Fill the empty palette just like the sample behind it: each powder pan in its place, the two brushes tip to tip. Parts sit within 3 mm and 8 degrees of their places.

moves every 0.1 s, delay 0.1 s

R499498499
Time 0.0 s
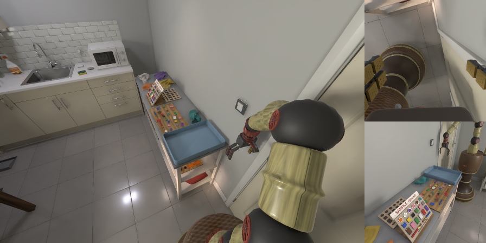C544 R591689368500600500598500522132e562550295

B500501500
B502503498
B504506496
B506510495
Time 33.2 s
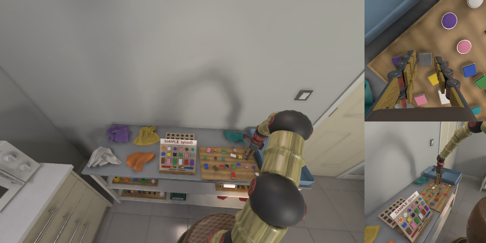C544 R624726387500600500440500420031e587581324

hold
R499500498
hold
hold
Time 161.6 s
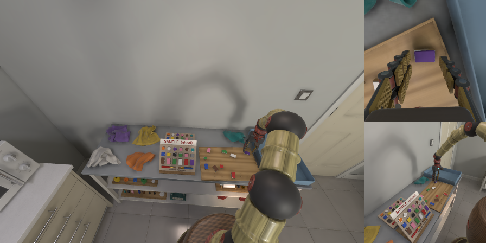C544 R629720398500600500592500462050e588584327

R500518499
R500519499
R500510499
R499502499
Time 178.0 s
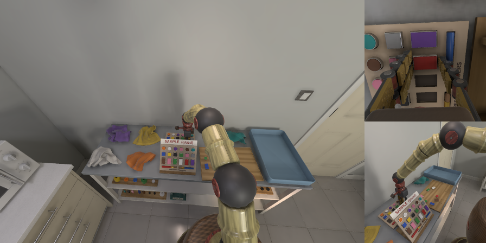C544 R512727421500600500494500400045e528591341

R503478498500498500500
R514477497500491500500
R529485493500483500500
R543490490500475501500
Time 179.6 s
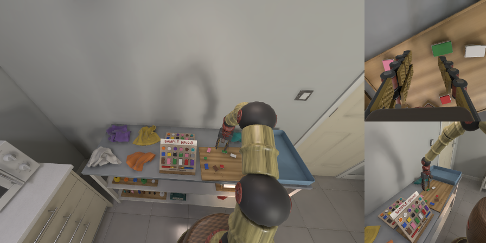C544 R579717402499600501591501458045e563575327

R543503479
R533504483
R523504488
R511502494
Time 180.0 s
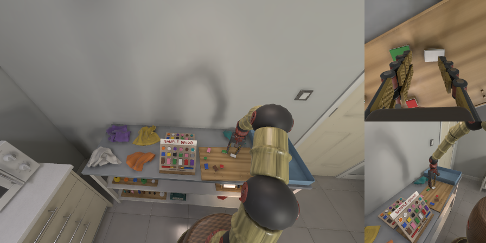C544 R597719394499600501591501458045e572575324

Re502508501
R499498499
hold
R499499499500500500505
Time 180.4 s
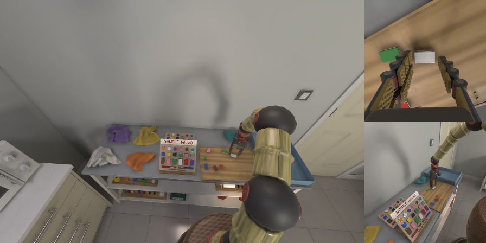C544 R600720393500600500591500458045e573576324

R500503499500501500500
R500508499
R499510499
R499510499
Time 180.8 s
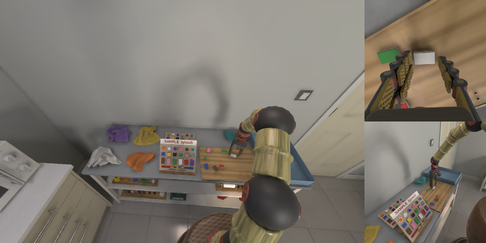C544 R600723393500600500590500457050e574578325

R499509499
R499508499
R499504499
hold
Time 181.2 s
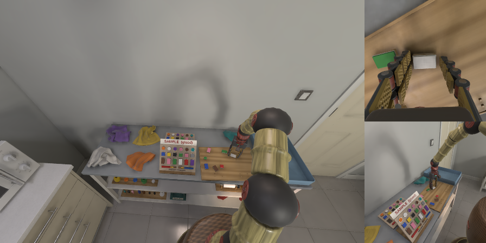C544 R600727393500600500590500457050e574580327

R500498499
hold
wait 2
R498498499
hold
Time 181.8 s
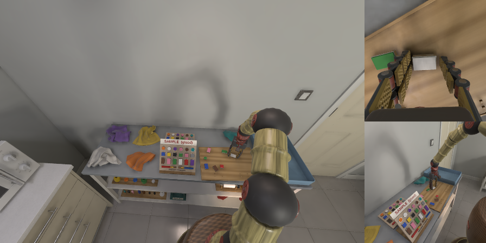C544 R600728393500600500590500457050e574580327

hold
hold
R499498499500500500486
hold
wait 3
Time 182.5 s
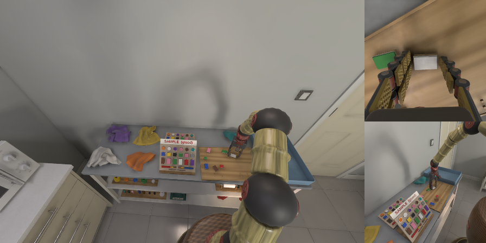C544 R600728393500600500590500457046e574580327

hold
hold
R499498498500500500494
R499496498
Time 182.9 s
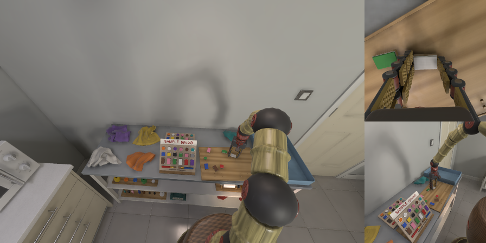C544 R600728393500600500590500457041e574580327

R500488499
R498478500500501500500
R487475503500505500500
R473478506500509500500
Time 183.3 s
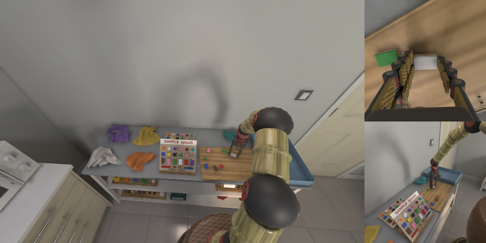C544 R599722393500600500590500456041e572576324

R458483510500513500500
R450485514500517500500
R446488515500518500500
R447490515500518501500
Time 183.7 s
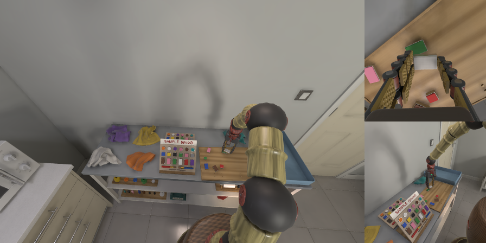C544 R582716398501600500579499438041e561573325

R447492514500518501500
R447494514500518501500
R446496514501518501500
R446498514501519501500
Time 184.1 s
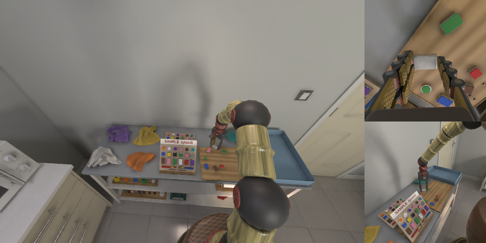C544 R560713404501600500560499420041e551573328

R447499515500519501500
R447499515500518501500
R447501515501518501500
R447503514501518500500
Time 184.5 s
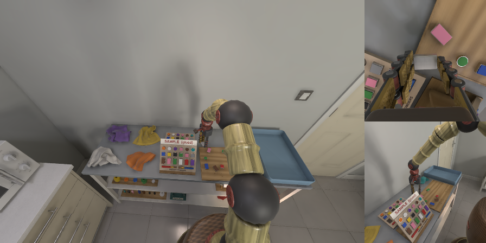C544 R540713410500600499539499408041e543575331

R447505514500518500500
R448506514501518501500
R451508514501517501500
R456511512501515501500
